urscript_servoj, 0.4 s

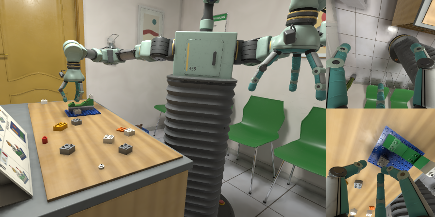R joints 109 116 -105 111 -136 116 -1, 194 -611 94, 0 0 -100, -74 67 0, 27, tips 0 -45 147, 9 5 146, -9 5 146. L joints 104 44 -87 102 -121 124 -74, 481 226 250, 0 0 -100, 0 -100 0, 142, tips 0 82 147, 71 -41 147, -71 -41 147. Torso joints 339. Base. Camera 1025 23 298, -95 -20 -23, -22 97 6
servoj([1.9013, 2.0225, -1.8352, 1.9286, -2.3672, 2.0250, -0.0227]) # right
rq_move(206) # right
set_thumb([0.000, -0.045, 0.147]) # right
set_index([0.009, 0.005, 0.146]) # right
set_middle([-0.009, 0.005, 0.146]) # right
servoj([1.8179, 0.7655, -1.5263, 1.7844, -2.1041, 2.1645, -1.2835]) # left
rq_move(0) # left
set_thumb([0.000, 0.082, 0.147]) # left
set_index([0.071, -0.041, 0.147]) # left
set_middle([-0.071, -0.041, 0.147]) # left
set_torso([0.339])
set_base([0.000, 0.000, 0.0000])

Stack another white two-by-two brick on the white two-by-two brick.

servoj([1.9004, 2.0241, -1.8334, 1.9275, -2.3677, 2.0250, -0.0254]) # right
rq_move(183) # right
set_thumb([0.000, -0.044, 0.146]) # right
set_index([0.017, 0.010, 0.146]) # right
set_middle([-0.018, 0.011, 0.146]) # right
set_base([0.000, 0.000, -0.0006])
